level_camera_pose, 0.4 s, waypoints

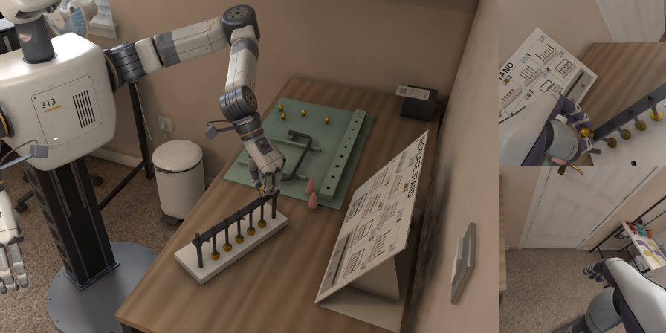R -436 655 547, 0 100 0, 39 0 -92, 96, tips 15 -12 123, 21 106 124, 4 106 125, -13 107 122, -28 104 102. L 29 742 839, 0 100 0, -67 0 74, 8, tips 15 -33 124, 24 -57 126, 7 -56 126, -10 -41 61, -21 -40 55. Base. Camera 897, 0 62 78, 100 1 0
R391664387500600500539500408096t500500500i500500500m500500500r500500500l500500500 L507685460500600500433500574008t500500500i500500500m500500500r500500500l500500500 B500500500

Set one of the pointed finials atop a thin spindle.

L507688460500600500433500574000t501495499i500503499m500503499r500500499l500500499
